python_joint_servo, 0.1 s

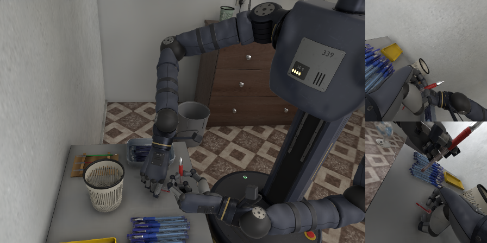R joints 58 43 -92 95 48 -34 25, 523 -119 615, 0 0 -100, 73 68 0, 13, tips 18 26 107, 17 65 108, 7 44 67, -10 42 60, -22 41 53. L joints 11 11 -25 86 104 -36 8, 514 -48 756, -12 -99 8, -99 13 8, 0, tips 18 -35 106, 19 -55 108, 6 -45 64, -10 -43 56, -22 -42 51. Torso joints 562. Camera 827 316 1263, -52 -63 -58, -81 58 10
right.servo_j([1.019, 0.745, -1.609, 1.658, 0.831, -0.598, 0.432])
right.gripper.move(0.013)
right.move_thumb(0.018, 0.026, 0.107)
right.move_index(0.017, 0.065, 0.108)
right.move_middle(0.007, 0.044, 0.067)
right.move_ring(-0.010, 0.042, 0.060)
right.move_little(-0.022, 0.041, 0.053)
left.servo_j([0.188, 0.194, -0.445, 1.509, 1.813, -0.629, 0.137])
left.gripper.move(0.000)
left.move_thumb(0.018, -0.035, 0.106)
left.move_index(0.019, -0.055, 0.108)
left.move_middle(0.006, -0.045, 0.064)
left.move_ring(-0.010, -0.043, 0.056)
left.move_little(-0.022, -0.042, 0.051)
torso.move(0.562)

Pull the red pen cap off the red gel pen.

right.gripper.move(0.012)
right.move_thumb(0.018, 0.028, 0.107)
right.move_index(0.017, 0.067, 0.107)
right.move_middle(0.007, 0.044, 0.073)
right.move_ring(-0.010, 0.042, 0.061)
right.move_little(-0.021, 0.038, 0.057)
left.move_thumb(0.018, -0.039, 0.104)
left.move_index(0.020, -0.051, 0.106)
left.move_ring(-0.011, -0.043, 0.056)
left.move_little(-0.021, -0.042, 0.052)
